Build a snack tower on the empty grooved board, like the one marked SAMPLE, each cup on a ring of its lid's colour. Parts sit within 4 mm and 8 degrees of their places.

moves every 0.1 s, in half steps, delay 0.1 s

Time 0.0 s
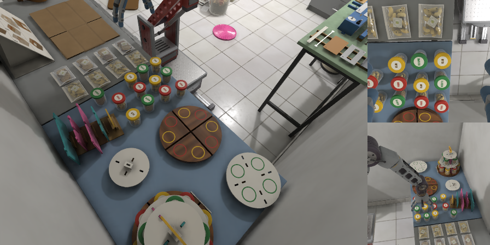C560 R461617437500600501574499567126t518426647i518574647m482574647r482426647e495479483

hold
R502504498
R504514494e508514492
R506530492e514528484
R506544494e516540480
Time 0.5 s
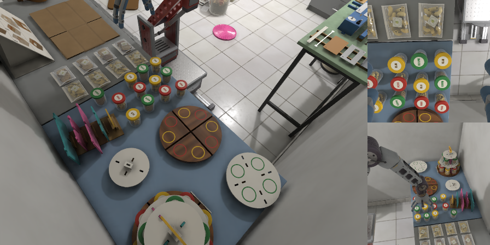C560 R462619437500600501575499567126t518426647i518574647m482574647r482426647e496480483

R500554500e510546478
R500554500e510546478
R504548498502500502500e514544480
R508536492e520538484
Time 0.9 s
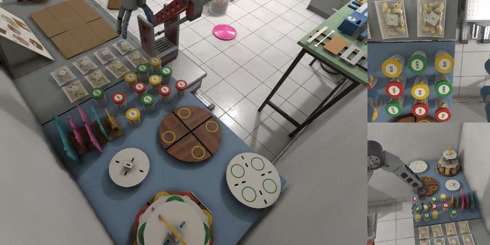C560 R463630436500600501575499567126t518426647i518574647m482574647r482426647e498489478

R514538484e522540480
R518542478e522544476
R522546476e522546474
R520544478e522544476
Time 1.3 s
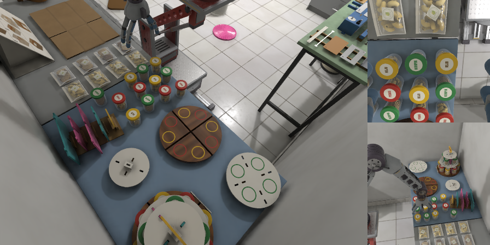C560 R466639432500600502575499567126t518426647i518574647m482574647r482426647e503498474

R518544478e520544478
R516540480e520542482
R514532484e522538488
R508518492e516524496
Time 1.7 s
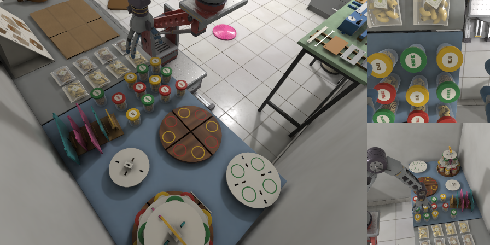C560 R469647428500600502575499567126t518426647i518574647m482574647r482426647e507507469

hold
hold
hold
hold
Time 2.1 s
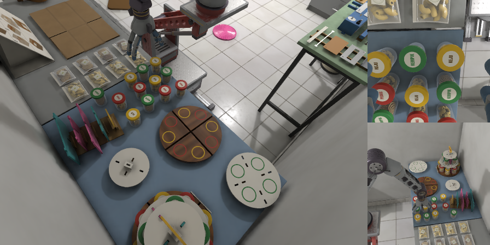C560 R470649427500600502575499567126t518426647i518574647m482574647r482426647e509510469

R500502494
R496508468t500504500i500496500m500496500r500504500
R494514438t500507500i500493500m500493500r500507500
R492520410500502500500t500510500i500490500m500490500r500510500
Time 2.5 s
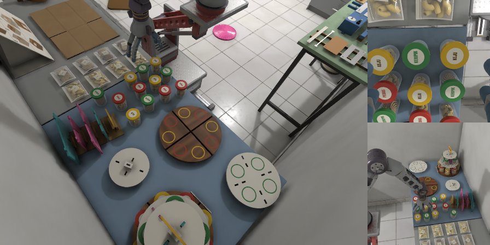C560 R469650423500600502575499567126t518429647i518571647m482571647r482429647e508511467

R490522398498502500500t500510500i500490500m500490500r500510500
R488524390t500508500i500490500m500490500r500510500
R488524390t500506500i500490500m500490500r500510500
R486524390t500505500i500489500m500489500r500511500
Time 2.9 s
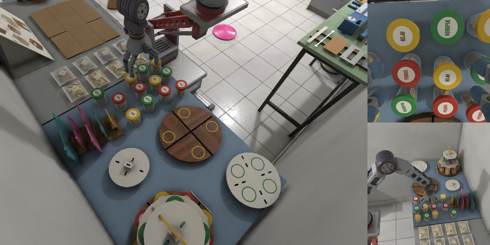C560 R467654402500600501575499566102t518441647i518558647m482558647r482442647e506520455

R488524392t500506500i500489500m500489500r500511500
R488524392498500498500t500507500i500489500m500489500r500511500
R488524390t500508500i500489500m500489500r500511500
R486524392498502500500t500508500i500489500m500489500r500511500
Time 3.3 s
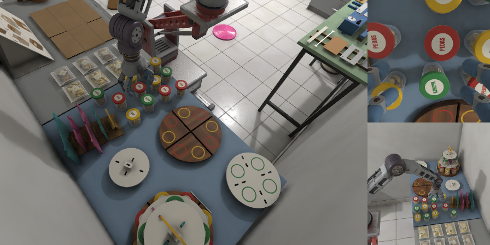C560 R465659380500600501575499566081t518449647i518545647m482545647r482455647e504533442

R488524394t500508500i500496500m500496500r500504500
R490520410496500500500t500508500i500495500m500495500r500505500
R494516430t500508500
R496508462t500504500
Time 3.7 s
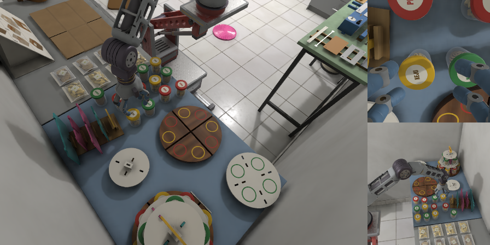C560 R462664360500600501576499566063t518459647i518537647m482537647r482463647e502550430

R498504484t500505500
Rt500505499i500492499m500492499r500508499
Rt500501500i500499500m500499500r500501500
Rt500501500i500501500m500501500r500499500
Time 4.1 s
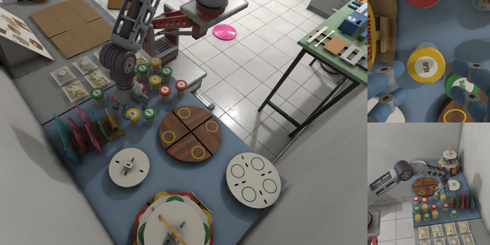C560 R462665356500600500576500566051t518465647i518532647m482532647r482468647e502555428

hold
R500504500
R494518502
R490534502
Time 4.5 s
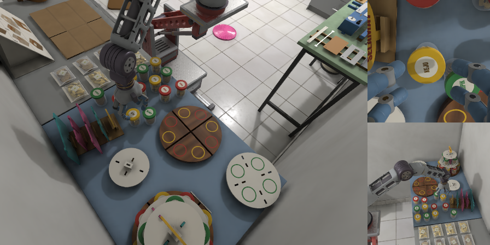C560 R462665356500600500576500566054t518465647i518535647m482535647r482465647e502554428

R490542502
R496540500
R498528500
hold
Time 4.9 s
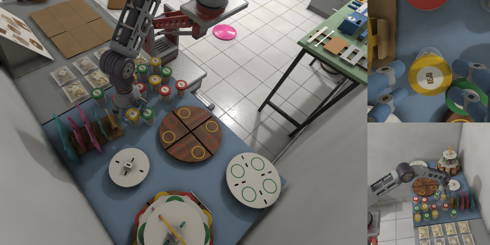C560 R460671356501600499575500566054t518465647i518535647m482529644r482465647e500559427

R502518502502500502500m500510504
R504516502m500514505
Rm500517505
Rm500520506
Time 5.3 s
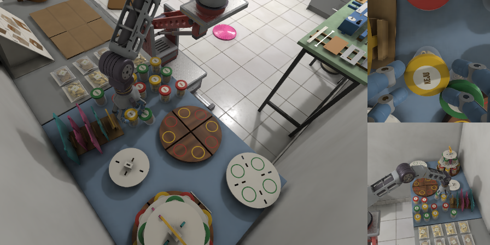C560 R460671356501600500576499566054t518465647i518535647m482524643r482465647e500560427

R504512504m500522506
R504508504m500524506
R504504504m500525504
R504504502m500522503
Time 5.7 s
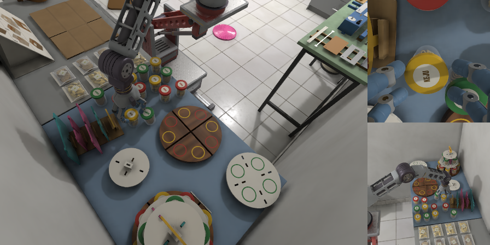C560 R460670356501600499576499566054t518465647i518535647m482534647r482465647e500559427

R502504502
R502498502m500510501
R502490502m500503500
R500480502m500497500
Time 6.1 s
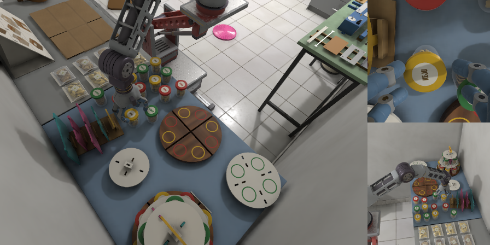C560 R460669356501600500576499566054t518465647i518535647m482551649r482465647e500559427

R500472500m500488499
R500472500m500487498
R500480500m500489498
R500490500
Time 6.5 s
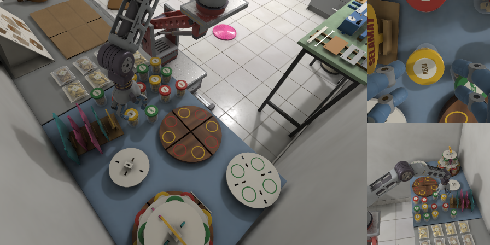C560 R460664356500600500575500566054t518465647i518535647m482539647r482465647e501555428

hold
hold
R496512500500508500500
R492526498500514500500
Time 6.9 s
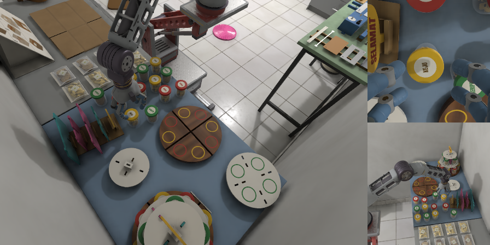C560 R460664356500600500576500565054t518465647i518535647m482536647r482465647e501555428

R492536498500514500500
R494534498500510500500
R496532500
R498528500
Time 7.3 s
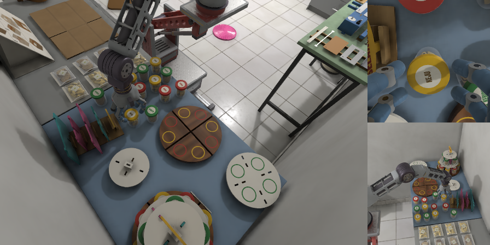C560 R459670356500600500581500558054t518465647i518535647m482536647r482465647e500559427

R500518500
hold
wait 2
Rt500502500i500498500m500498500r500502500
Rt500505500i500495500m500495500r500505500
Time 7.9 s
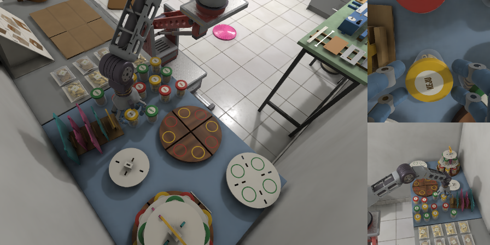C560 R459673356500600500581500558054t518465647i518535647m482535647r482465647e499562426

Rt500505500i500495500r500505500
Rt500505500i500495500m500495500r500505500
Rt500506500i500494500m500495500r500506500
Rt500501500i500499500m500495500r500506500
Rt500503499i500495499m500496499r500505499
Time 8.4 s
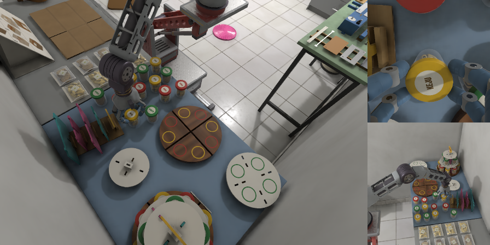C560 R459673356500600500581500558043t518471647i518530647m482530647r482471647e499561426

Rt500507498i500488497m500490498r500510497
Rt500512496i500483495m500484495r500515495
Rm500484496
R500498500r500515496
R500480500i500484496
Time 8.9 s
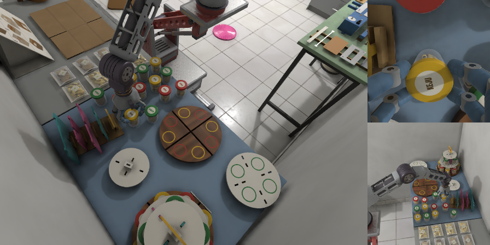C560 R459673356500600500581500558041t519472646i518529646m482529646r482472646e499562426

R502458500
R506432498
R514420494500502500500
R534418484500504500500
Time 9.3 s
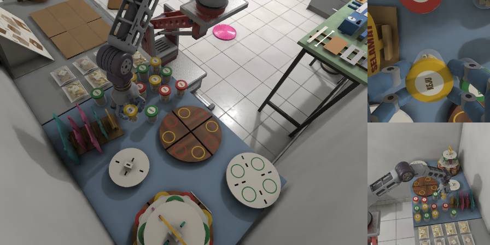C560 R460663356500600500581500558041t519472646i518529646m482529646r482472646e501557428

R556432472500506500500
R578460462500506500500
R586486458500508500500
R590506456500508498500
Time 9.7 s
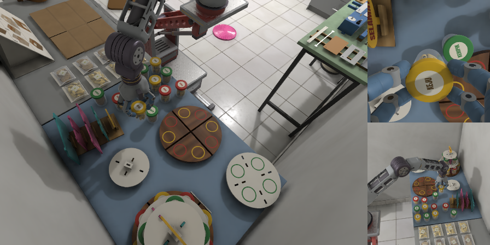C560 R472652350500600500584501555041t519472646i518529646m482529646r482472646e508549428

R590516458500508498500
R588524458500508498500
R582528460500508500500
R564532468500506500500
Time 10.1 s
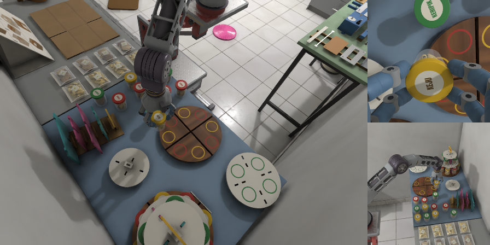C560 R490655341500600500587500550041t519472646i518529646m482529646r482472646e517551423

R546528478500504500500
R522520490
hold
R500500500
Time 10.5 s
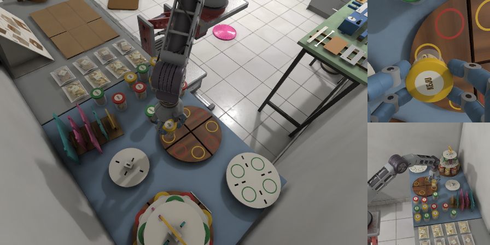C560 R498660337500600500588500547041t519472646i518529646m482529646r482472646e522556419

hold
R500502500
R498516498
R496530496
R498532496
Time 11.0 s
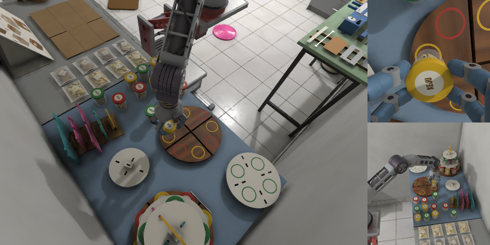C560 R498662337500600500588500547041t519472646i518529646m482529646r482472646e522557419

R498526498
R500520500
R500516500
R500508500
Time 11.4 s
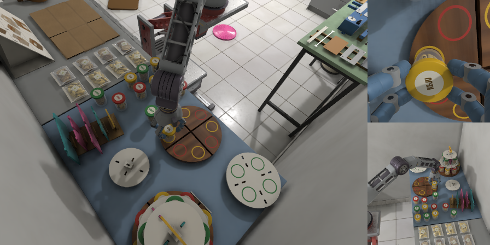C560 R498668337500600500588500547041t519472646i518529646m482529646r482472646e521561417

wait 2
Rt500507498i500488497m500489497r500511497
Rt500502499i500496499m500496499r500504499
Rt500499500i500501500m500501500r500499500
hold
Ri500501500m500501500
Rt500499500m500501500r500499500
Rt500497500i500503500m500503500r500497500
Rt500494500i500505500m500505500r500494500
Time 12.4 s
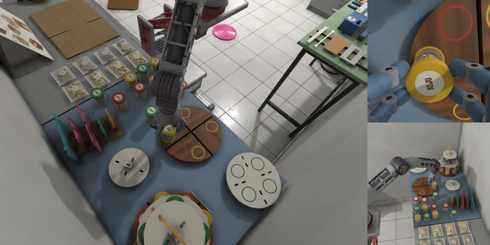C560 R498668336500600500588500547046t519470646i518532647m482531646r482470646e521561417

hold
Ri500502500m500502500r500497500
R500494500
R500472502
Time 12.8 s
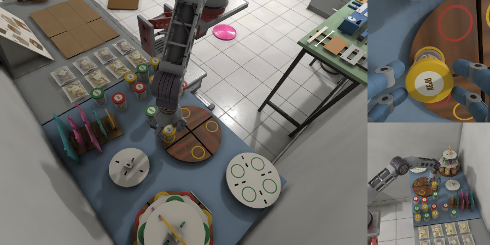C560 R498668337500600500588500547055t519465646i518536647m482535646r482465646e521561417

R500450510
R496448544500502500500
R490466582
R486488606
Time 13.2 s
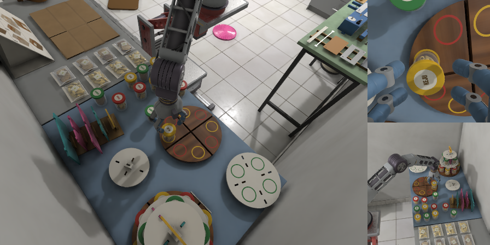C560 R497660342500600500588500547055t519465646i518536647m482535646r482465646e522553420

R488506612
R488516614
R488518614
R486520612
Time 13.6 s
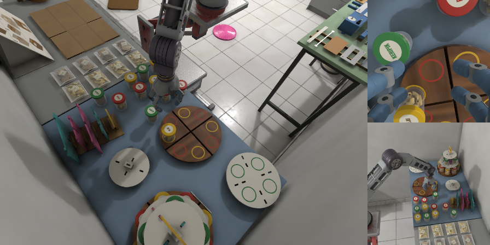C560 R494661365500600499588500547055t519465646i518536647m482535646r482465646e520536431

R488520608
R490516594
R492512574
R494508540
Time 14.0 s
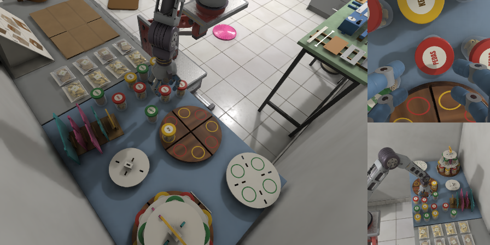C560 R492664386500600499588500547055t519465646i518536647m482535646r482465646e517528440

R498504514
hold
hold
R502516500
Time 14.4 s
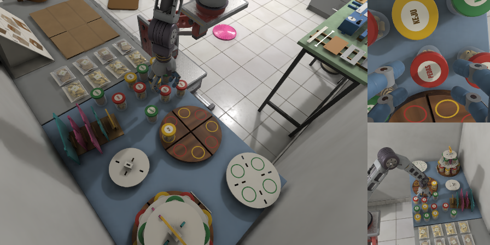C560 R492665390500600500588500547055t519465646i518536647m482535646r482465646e516526442

R502532500
R502542498
R500536498
R500522500
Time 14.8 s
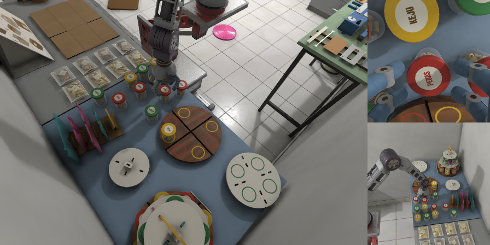C560 R492671389500600500588500547055t519465646i518536647m482535646r482465646e515529439

hold
R500500500
hold
Rt500501500i500498500m500499500r500502500
Rt500504500i500495500m500495500r500505500
hold
Rt500504500i500495500m500495500r500505500
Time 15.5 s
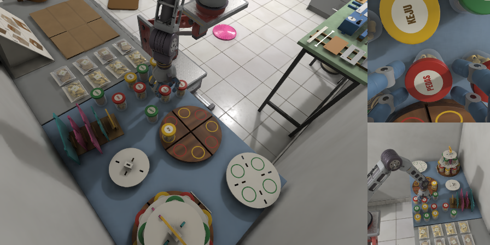C560 R492673390500600500588500547052t519466646i518534647m482534646r482467646e515531438

Rt500504500i500495500m500495500r500505500
Rt500504500i500495500m500495500r500505500
Rt499500500i500498500m500499500r500502500
Rt500504499i500493498m500493498r500507498
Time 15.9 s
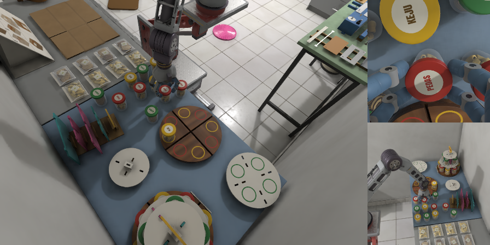C560 R492673390500600500588500547044t519470647i518530647m482530647r482471647e515531438

Rt500508498i500487497m500487497r500513497
Rt500511498i500484496m500485496r500516496
R500496500t500510498i500485496
R500476500r500515496
R502452496
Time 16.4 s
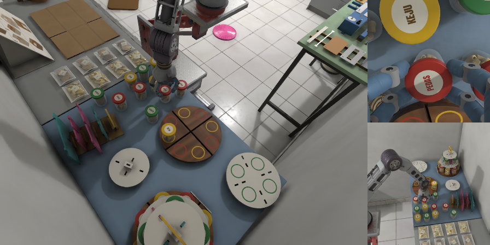C560 R492673390500600500588500547041t519471646i518528646m482528646r482472646e515531438

R506432474500502500500
R512424446
R518430420500504500500
R522442406
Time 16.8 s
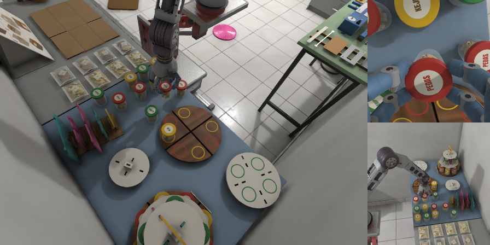C560 R493661384500600500589500546041t519471646i518528646m482528646r482472646e518526441

R524454398500504500500
R522458400500504500500
R520466414
R514474436500502500500
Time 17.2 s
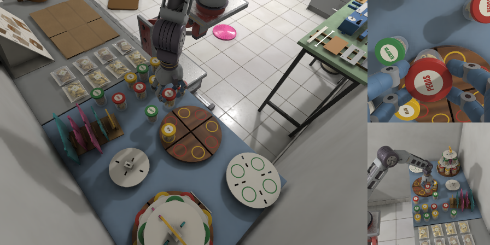C560 R498650364500600500590500543041t519471646i518528646m482528646r482472646e523530436

R508486464
hold
hold
hold
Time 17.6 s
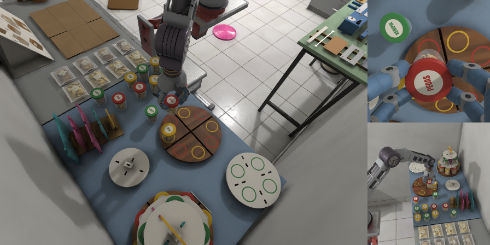C560 R500646355500600501591500542041t519471646i518528646m482528646r482472646e524533432

R500500500
R500504500
R500524500
R500548498
R500568498
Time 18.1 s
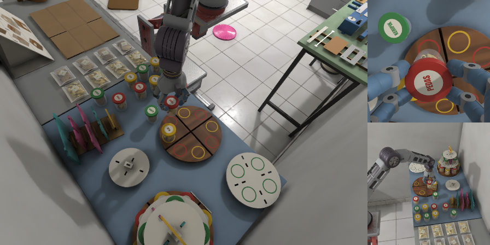C560 R500650355500600500591500542041t519471646i518528646m482528646r482472646e524534432

R500574498
R500568500
R500554500
R500536500
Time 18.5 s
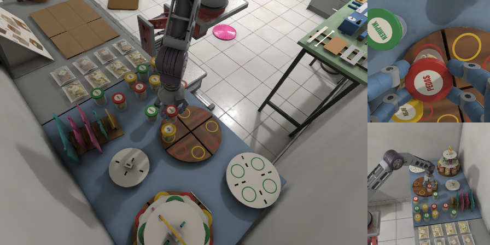C560 R500664355500600500591500543041t519471646i518528646m482528646r482472646e523542427

R500524500
hold
hold
hold
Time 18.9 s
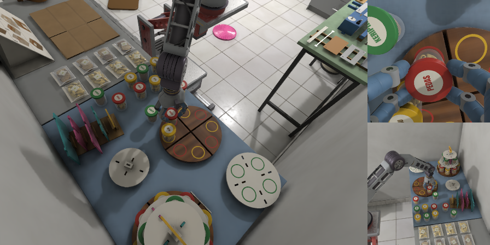C560 R500668355500600500591500543041t519471646i518528646m482528646r482472646e522545425

R500502500t500507498i500489497m500490498r500511497
Rt500502499i500496499m500497499r500504499
Rt500499500i500501500m500501500r500499500
hold
Rt500499500r500499500
Rt500499500i500501500m500501500r500499500
Rt500497500i500503500m500503500r500497500
Rt500495500i500506500m500505500r500494500
Rt500496500i500505500m500505500r500495500
Ri500503500m500503500r500497500
